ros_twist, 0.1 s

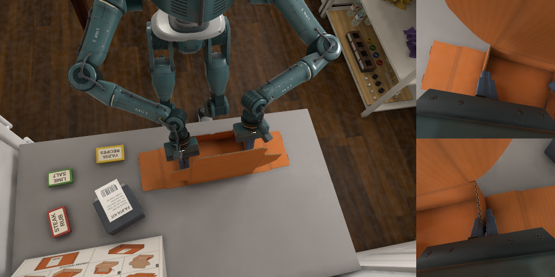R 563 -104 20, 57 6 -82, 6 -100 -3, 5. L 537 123 72, 41 3 -91, 7 -100 0, 0. Base. Camera 850 -157 1035, -36 14 -92, 17 98 8

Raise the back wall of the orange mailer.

right_twist: {linear: {x: 0.000, y: 0.000, z: 0.000}, angular: {x: 0.00, y: 0.00, z: 0.00}}
right_gripper: {position: 0.000}
left_twist: {linear: {x: 0.000, y: 0.000, z: 0.000}, angular: {x: 0.00, y: 0.00, z: 0.00}}
left_gripper: {position: 0.000}
cmd_vel: {linear: {x: 0.000, y: 0.000}, angular: {z: 0.00}}
